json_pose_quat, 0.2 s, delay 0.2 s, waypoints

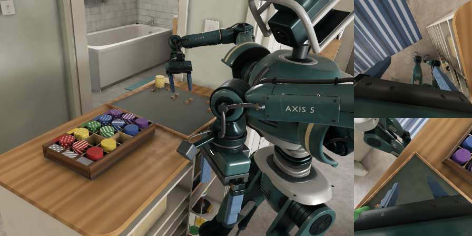R 181 -502 161, -2 52 -85, 100 5 0, 72. L 370 259 252, 0 0 -100, 0 -100 0, 110. Base. Camera 609 661 659, -30 -84 -46, -95 31 6
{"right": {"position": [0.181, -0.502, 0.161], "rotation": [0.196, -0.664, -0.697, -0.187], "gripper": 0.072}, "left": {"position": [0.370, 0.259, 0.252], "rotation": [0.000, 1.000, 0.001, 0.000], "gripper": 0.110}, "base": [0.000, 0.000, 0.000]}

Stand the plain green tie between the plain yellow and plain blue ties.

{"right": {"position": [0.065, -0.538, 0.161], "rotation": [0.199, -0.662, -0.699, -0.184]}, "base": [0.000, 0.000, 0.001]}
